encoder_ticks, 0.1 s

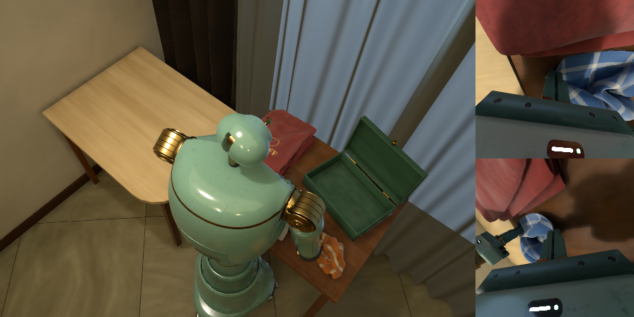R joints 3 15 -46 97 42 -59 81, 316 14 34, 26 56 -79, -34 -71 -62, 2. L joints 24 28 -52 86 64 -97 39, 376 193 14, 0 1 -100, -54 -84 0, 2. Torso joints 453. Base. Camera -495 -286 1615, 48 25 -84, 49 -87 2
2083,2222,1527,3147,2522,1382,2968,2,2326,2368,1456,3032,2775,947,2492,2,453,0,0,2048

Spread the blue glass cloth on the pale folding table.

2083,2222,1527,3147,2523,1381,2968,0,2323,2367,1454,3032,2773,949,2492,1,453,0,0,2048
